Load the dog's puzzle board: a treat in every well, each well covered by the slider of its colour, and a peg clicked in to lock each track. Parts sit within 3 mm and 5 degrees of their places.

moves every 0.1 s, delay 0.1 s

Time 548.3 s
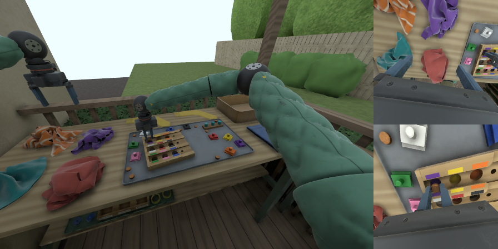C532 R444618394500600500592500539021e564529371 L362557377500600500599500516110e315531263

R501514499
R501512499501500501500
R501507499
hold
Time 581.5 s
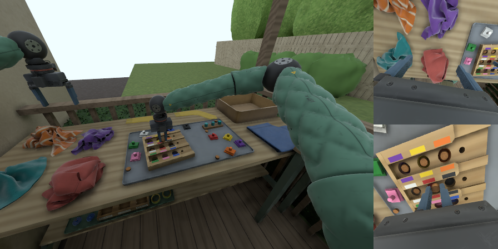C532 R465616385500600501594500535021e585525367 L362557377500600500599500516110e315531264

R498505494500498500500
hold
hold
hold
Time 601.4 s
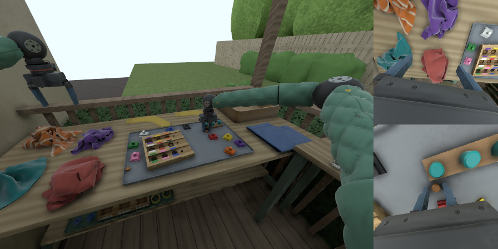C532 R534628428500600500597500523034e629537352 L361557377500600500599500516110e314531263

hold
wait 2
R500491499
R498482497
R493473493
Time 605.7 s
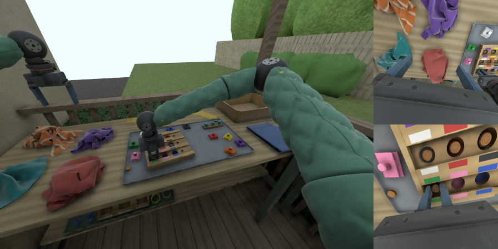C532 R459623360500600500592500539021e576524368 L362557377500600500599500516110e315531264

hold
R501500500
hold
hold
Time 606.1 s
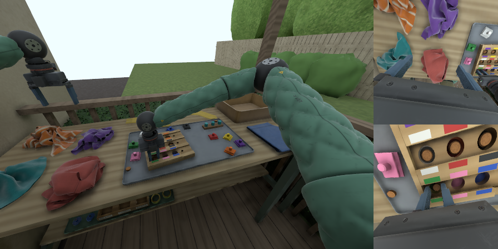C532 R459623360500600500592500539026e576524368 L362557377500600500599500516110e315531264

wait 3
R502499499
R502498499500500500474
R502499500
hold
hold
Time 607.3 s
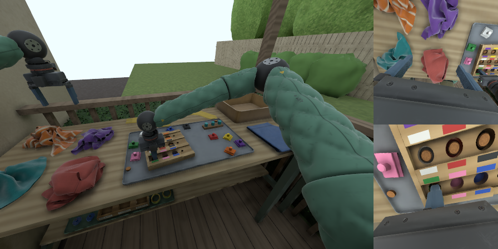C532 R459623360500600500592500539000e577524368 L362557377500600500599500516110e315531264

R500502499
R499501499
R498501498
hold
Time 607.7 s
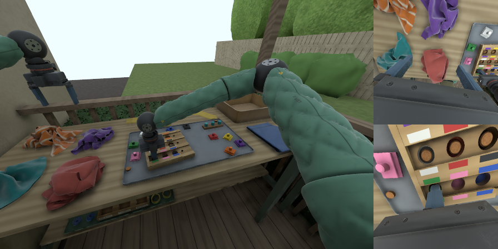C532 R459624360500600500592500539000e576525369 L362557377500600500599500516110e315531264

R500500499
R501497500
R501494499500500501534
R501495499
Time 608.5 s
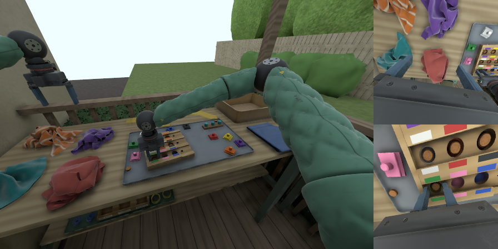C532 R458622360500600500592500539034e576524369 L362557377500600500599500516110e315531264

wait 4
R501491499
R501482500
R504479503
R509482507e508491496
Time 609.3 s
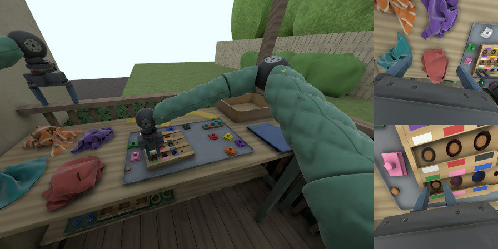C532 R458619360500600500592500539034e577522368 L362557377500600500599500516110e315531264

R517491514500501500500
R523497522500502500500
R531501530
R536501536500502500500e531507495
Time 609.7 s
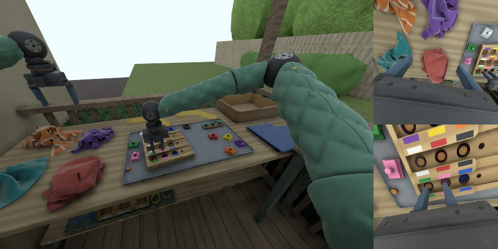C532 R465614367500600500593500538034e585521366 L362557377500600500599500516110e315531264

R539500538e532505493
R540499539501502500500e532505492
R540501538e528509493
R541501540500502500500e527509493
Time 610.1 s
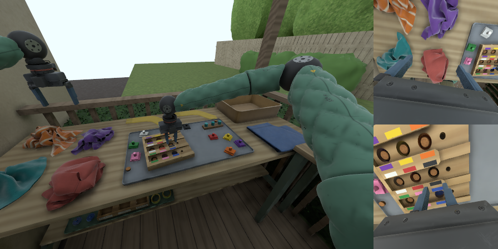C532 R481614383500600500594500535034e600523363 L362557377500600500599500516110e314531263

R540501540500502500500e524508493
R539500539501502500500
R541500539501502499500
R541500539500502499500
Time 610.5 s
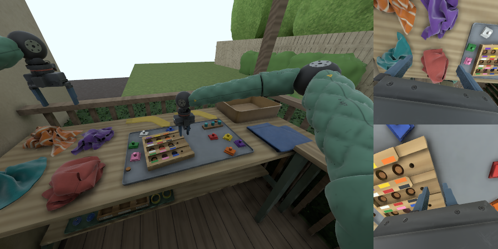C532 R498614401499600500594501533034e612526359 L362557377500600500599500516110e314531263

R540500539500502500500e514507495
R539501539501502500500e512505495
R540500539501502500500e511507496
R540500538500502500500e508509498
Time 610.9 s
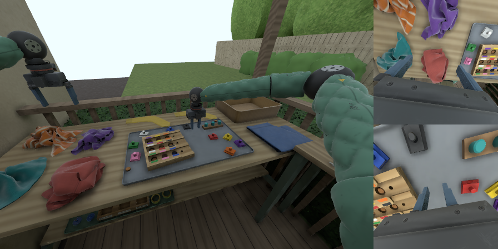C532 R515614419500600500595500530034e621529355 L361557377500600500599500516110e314531263

R540501539500502500500e506509499
R539501539501502500500e503510501
R539500539501502500500e500507502
R540500539501502500500
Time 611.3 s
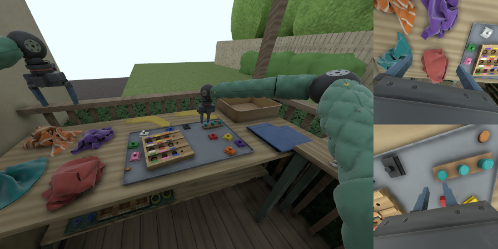C532 R533614436500600500596500527034e625533354 L361557377500600500599500516110e314531263

R540500539500502500500
R537501536500502499500
R531503531501502499500
R525504525
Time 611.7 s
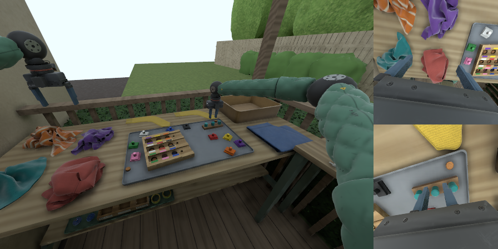C532 R548614452500600499597501524034e625536355 L361557377500600500599500516110e314531263

R517507516501501500500
R511508509
R505505503
hold
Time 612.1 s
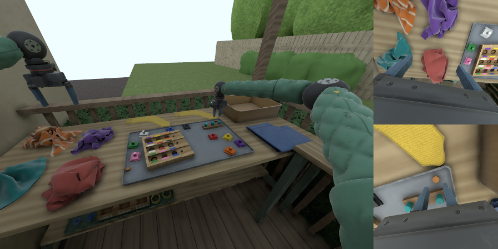C532 R557616462500600500597500522034e623539356 L361557376500600500599500516110e314531263

hold
hold
hold
R500500500500504500500e493500504
R500501500500509500500e492498504
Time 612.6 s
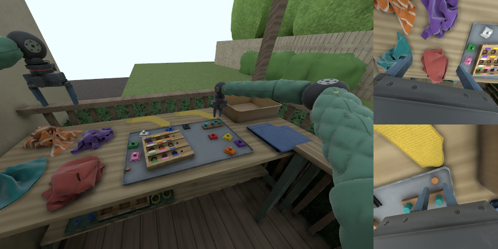C532 R558617462500600500597500522034e623540356 L361557376500600500599500516110e314531263

R500501500500514500500
R500501500500517500500
R500502500500517500500
R500506500500516500500
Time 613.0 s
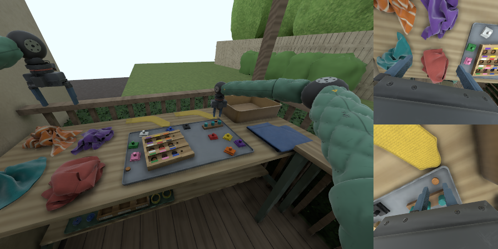C532 R558617463500600500600500507034e622538356 L361557376500600500599500516110e314531263

R501516500500510501500
R501525500
R501523499
R500514499
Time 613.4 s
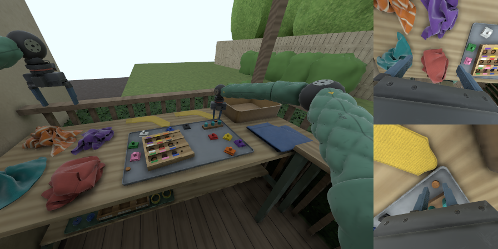C532 R558623463500600500599500488034e622541357 L361557377500600500599500516110e314531263

R500506499
hold
R501501499
R501501499500500500487
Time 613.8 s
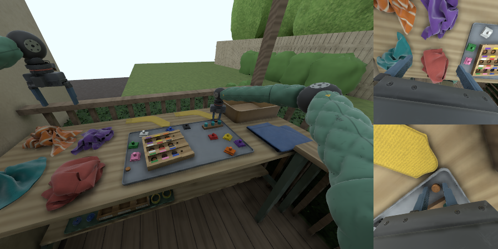C532 R558627463499600500599500488034e622543358 L361557376500600500599500516110e314531263

hold
hold
hold
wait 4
R500491498
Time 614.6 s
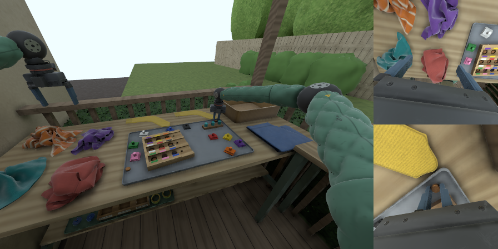C532 R558627463500600500599500488021e621543358 L361557376500600500599500516110e314531263

R498481496e496490501
R494472491500499500500
R488469485500498500500
R481479477500497500500
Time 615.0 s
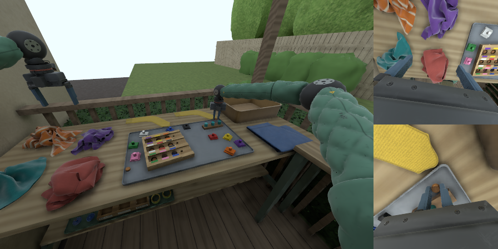C532 R556620461500600500599500489021e622539356 L361557376500600500599500516110e314531263

R475491471500495500500
R469499465500494500500e500492498
R466500461500494500500
R464500458500494500500
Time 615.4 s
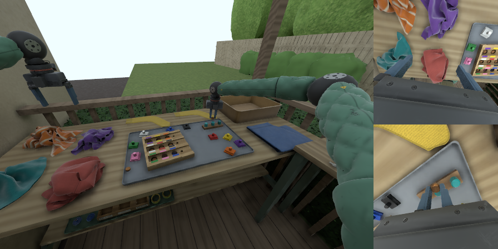C532 R547614452500600500600500494021e625534354 L361557377500600500599500516110e314531263

R464500458500494500500
R465500459499494500500e493496503
R464500459499494501500e492494503
R464501459500494501500e490494504
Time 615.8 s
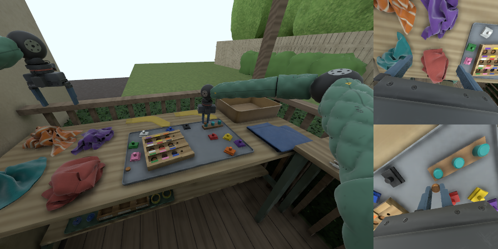C532 R529614432501600500600499504021e625531353 L361557377500600500599500516110e314531263

R465501459500493500500
R465500459499493500500
R465500459499494501500
R465501459500494501500e482496508
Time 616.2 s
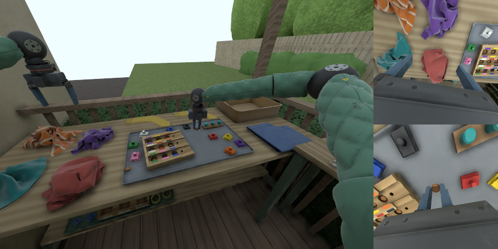C532 R513614414500600500599500514021e621528355 L361557377500600500599500516110e314531263

R465500459500494500500e480493508
R465499459500494500500e477494509
R466501459499494500500e475496510
R466501460499494500500e474496510
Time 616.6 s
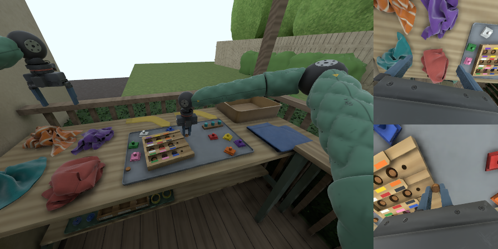C532 R497614396500600501597500523021e613525358 L361557377500600500599500516110e314531263

R466501460500494501500e471497510
R465500459500494501500e470497510
R468500463500494500500e471496509
R473502467500495500500e472498508
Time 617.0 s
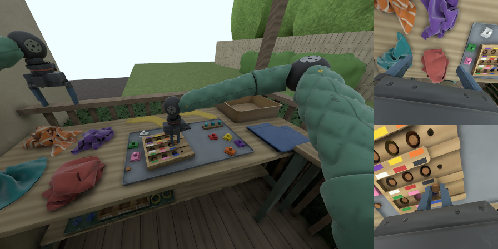C532 R482614378500600500595500532021e601522362 L362557377500600500599500516110e314531263

R479504474499496500500e477502507
R486507482499497501500e483504506
R492509489e488506505
R497506495
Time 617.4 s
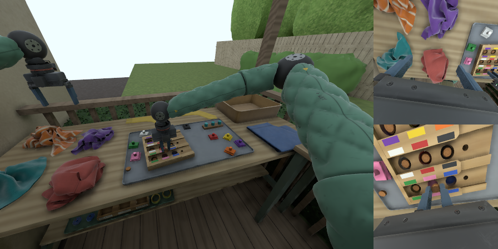C532 R472616367500600500592500538021e592521365 L362557377500600500599500516110e315531264

R500502498500499500500
hold
hold
hold
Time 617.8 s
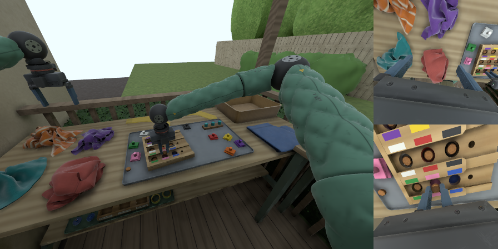C532 R471617366500600500592500539021e590522365 L362557377500600500599500516110e314531264

R500507499
R500514499
R501515499
R501512499
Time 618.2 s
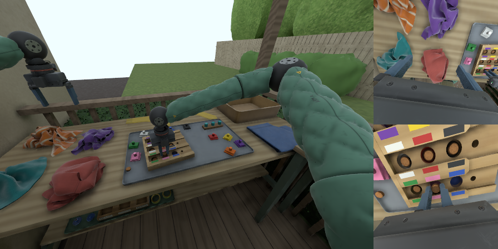C532 R471620366500600500592500539021e590524366 L362557377500600500599500516110e314531264

R501508499
hold
hold
R501500499501501500505
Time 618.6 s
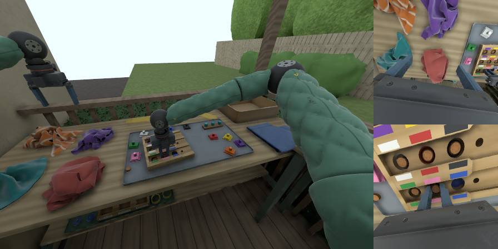C532 R471624366500600500592500539021e589526367 L362557377500600500599500516110e314531263

hold
R501500499500500500500
hold
R501501500
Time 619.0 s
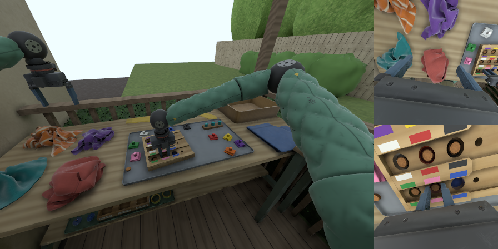C532 R471624366500600500592500539026e589526367 L362557377500600500599500516110e314531264

hold
hold
hold
R499490498500502501500
R496481497500505501508e496489497
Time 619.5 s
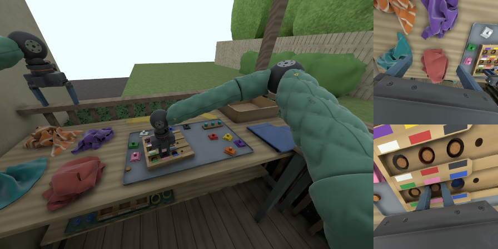C532 R471624366500600500592500539026e589526367 L362557377500600500599500516110e314531264

R492479496500510500500
R488482494500515500500
R486489493500517500500
R485497493500519500500
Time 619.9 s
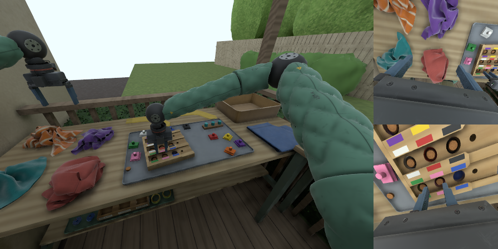C532 R467615364500600500597500525034e586520365 L362557377500600500599500516110e314531264

R484500492500519500500
R484500492500519500500e478494502
R484500492500519500500e477493501
R484500493500519500500
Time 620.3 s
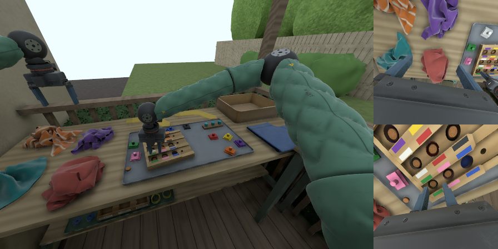C532 R460614361500600500600500496034e578517366 L362557377500600500599500516110e315531264

R484501493500519501500
R484501493500519501500
R484501492500519500500
R484500492500519500500
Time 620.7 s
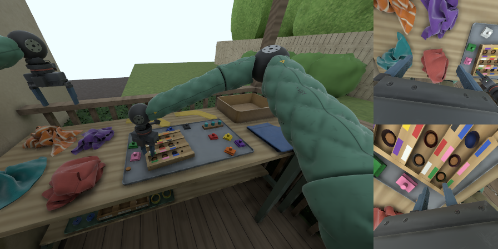C532 R452614358500600500595500467034e570515366 L362557377500600500599500516110e315531264

R484500492500519500500e478494499
R485500493500519500500e479493498
R484500492500519500500
R484500493500519501500
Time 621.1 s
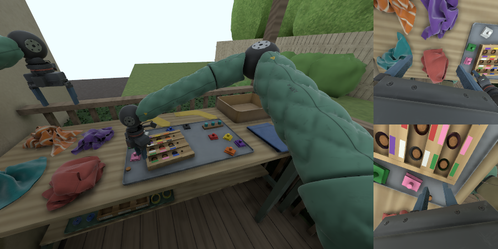C532 R445614355500600500581500441034e561512366 L362557377500600500599500516110e315531264

R484500493501519501500
R485500493501519500500
R484500492500519500500
R484501492500519500500e478496497
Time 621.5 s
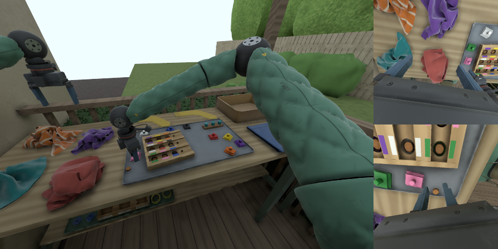C532 R437614352500600500560500420034e552509364 L362557377500600500599500516110e315531264

R485504493500518501500e479497497
R487508494500515501500e480500498
R491510495500511500500
R495509497500507500500
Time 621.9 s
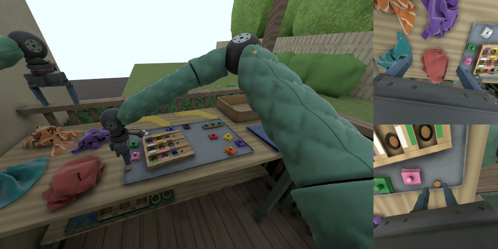C532 R431615350500600500539500408034e544508363 L362557377500600500599500516110e315531264

R499506498
R501502499
hold
hold
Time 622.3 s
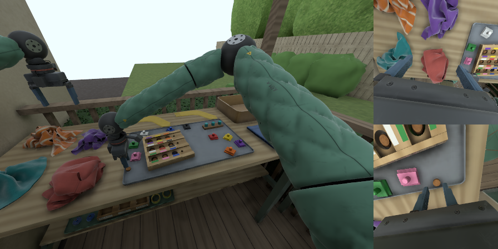C532 R429619349500600500531500405034e541508363 L362557377500600500599500516110e315531264

hold
R501505499
R501510498
R500515498500501500500
R500518497
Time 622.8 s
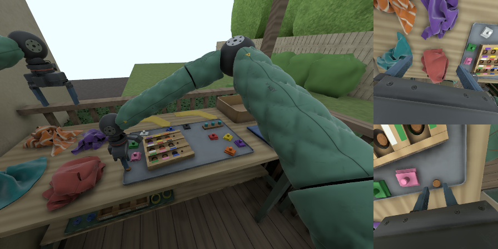C532 R429621349500600500531500405034e541509363 L362557377500600500599500516110e315531264

R501516498
R501510499
R501505499
hold
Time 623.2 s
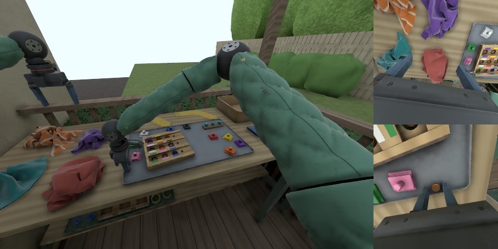C532 R429627348500600500530500405034e539513364 L362557377500600500599500516110e315531264

hold
R501500499500500500486
hold
hold
hold
